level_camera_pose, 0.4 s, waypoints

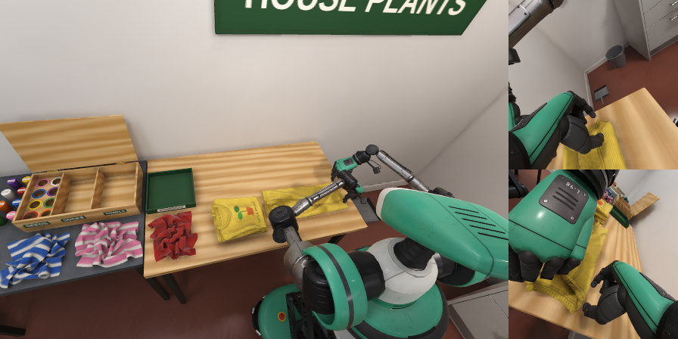R 525 910 733, -1 100 1, -99 0 -17, 20, tips 15 22 124, 16 71 125, 6 44 74, -10 40 66, -21 39 59. L 556 913 611, -1 100 1, -92 -1 -40, 19, tips 15 -23 125, 15 -71 125, 7 -43 75, -10 -41 66, -21 -39 60. Base. Camera 971, 8 76 64, 99 -10 0
R631728433499600501401500483020t500500500i500500500m500500500r500500500l500500500 L639728403499600501408499460019t500500500i500500500m500500500r500500500l500500500 B500500500

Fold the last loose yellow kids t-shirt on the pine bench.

R632737433499600501401500483020 L639738403499600501409500460019t500499500
